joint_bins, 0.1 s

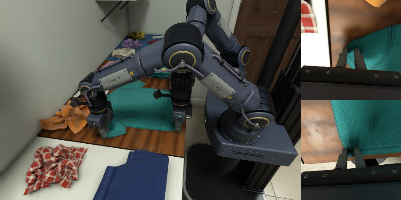R joints -46 57 19 90 -32 58 81, 299 187 814, 0 0 -100, 0 -100 0, 16. L joints 2 46 -4 72 -19 62 4, 579 274 814, 0 0 -100, 0 -100 0, 16. Torso joints 413. Base. Camera 286 719 1349, 18 -78 -61, -98 -21 -3

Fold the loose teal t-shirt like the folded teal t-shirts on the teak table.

128 128 128 129 128 127 128 18 127 128 128 129 128 128 129 18 128 128 128 128
